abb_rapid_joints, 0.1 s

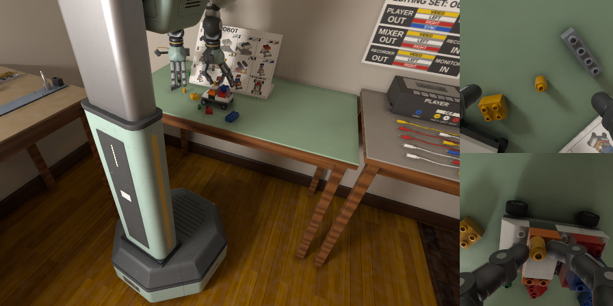R joints 88 -2 -120 99 -64 -8 -105, 396 27 832, 4 -6 -100, 43 -90 7, 14, tips 0 -15 144, 23 79 145, 0 16 147, -23 80 145. L joints 79 44 -116 123 -64 -25 26, 350 194 819, 1 -2 -100, 75 66 0, 100, tips 0 60 145, 23 -103 129, 0 -57 146, -23 -103 129. Torso joints 797. Base. Camera -510 -574 1299, 68 37 -63, 52 -85 7
T_ROB_R: MoveAbsJ [88.3,-1.7,-120.4,99.0,-63.6,-7.9,-105.3], vmax, fine, tool0;
T_ROB_R: g_MoveTo 13.6;
T_ROB_R: Set_thumb [0.0,-15.3,143.5];
T_ROB_R: Set_index [23.0,78.8,144.9];
T_ROB_R: Set_middle [0.0,16.0,146.7];
T_ROB_R: Set_ring [-23.0,80.0,144.6];
T_ROB_L: MoveAbsJ [79.0,43.9,-116.3,123.0,-63.6,-25.1,26.0], vmax, fine, tool0;
T_ROB_L: g_MoveTo 100.1;
T_ROB_L: Set_thumb [0.0,60.4,145.0];
T_ROB_L: Set_index [23.0,-102.6,129.0];
T_ROB_L: Set_middle [0.0,-57.4,146.4];
T_ROB_L: Set_ring [-23.0,-102.8,128.9];
Set_torso [796.5];
Set_base [0.0,0.0,0.0];

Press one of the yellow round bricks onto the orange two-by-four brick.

T_ROB_R: MoveAbsJ [89.8,-1.3,-119.2,100.5,-64.7,-6.9,-104.4], vmax, fine, tool0;
T_ROB_R: g_MoveTo 29.1;
T_ROB_R: Set_thumb [0.0,-27.3,144.5];
T_ROB_R: Set_index [23.0,91.8,137.9];
T_ROB_R: Set_middle [0.0,25.0,145.7];
T_ROB_R: Set_ring [-23.0,92.0,137.6];
T_ROB_L: MoveAbsJ [76.9,44.4,-113.7,122.0,-64.2,-25.5,45.6], vmax, fine, tool0;
T_ROB_L: g_MoveTo 85.4;
T_ROB_L: Set_thumb [0.0,54.4,145.0];
T_ROB_L: Set_index [23.0,-102.8,128.7];
T_ROB_L: Set_middle [0.0,-46.4,146.4];
T_ROB_L: Set_ring [-23.0,-102.7,129.0];
Set_torso [797.4];
Set_base [0.1,-0.1,0.0];
